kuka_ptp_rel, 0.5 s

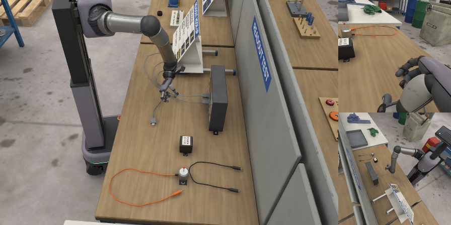R joints 111 38 14 105 80 77 46, 379 -397 86, 35 -55 -76, -86 -52 -1, 24, tips 13 14 91, 13 65 92, 5 36 62, -8 34 55. Torso joints 845. Base. Camera 189 -1521 1135, 11 70 -71, 99 -15 0

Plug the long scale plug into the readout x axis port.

PTP_REL {A1 -4.71, A2 9.21, A3 1.21, A4 -6.97, A5 12.78, A6 0.92, A7 5.23}
GRIP(23.8)
SET_index({index_x 0.0, index_y -1.0, index_z 0.1})
SET_torso({t1 -1.1})
